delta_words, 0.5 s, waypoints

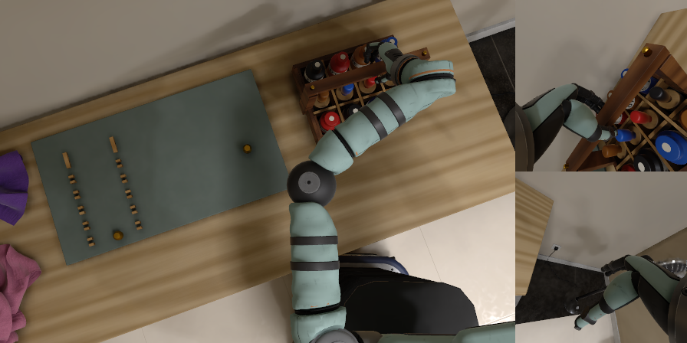R 763 926 93, 0 100 0, 31 0 95, 81, tips 13 -10 103, 18 89 104, 3 90 105. L 259 1012 352, -23 97 -7, 30 0 -95, 35, tips 12 -15 105, 18 -63 106, 4 -63 105. Base. Camera 1978, 0 99 12, 100 0 0

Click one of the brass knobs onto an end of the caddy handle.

R left 1 L up 18 open 3t500501500i500498500m500499500 B500500500
